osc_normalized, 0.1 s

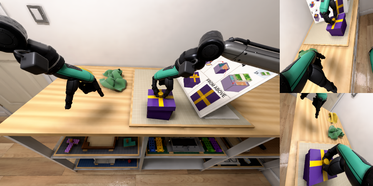R 493 -151 118, -3 -9 -100, 71 70 -8, 9, tips 14 34 124, 23 58 126, 6 57 125, -10 43 56, -22 41 51. L 482 135 127, -9 13 -99, -60 78 15, 71, tips 15 12 123, 15 -104 124, 6 -44 74, -10 -40 66, -21 -39 60. Base. Camera 215 -13 374, 75 -13 -65, -14 -99 4

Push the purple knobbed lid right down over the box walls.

[-0.003, -0.011, -0.013, 0.039, -0.011, 0.001, 1.00, 0.000, 0.000, 0.000, 0.000, 0.000, 0.000, 0.000, 0.000, 0.000, 0.000, 0.000, 0.000, 0.000, 0.000, 0.000, 0.000, 0.000, 0.000, 0.000, 0.000, 0.000, -0.49, 0.000, 0.000, 0.000, 0.000, 0.000, 0.000, 0.000, 0.000, 0.000, 0.000, 0.000, 0.000, 0.000, 0.000, 0.000, 0.000, 0.000, 0.000]
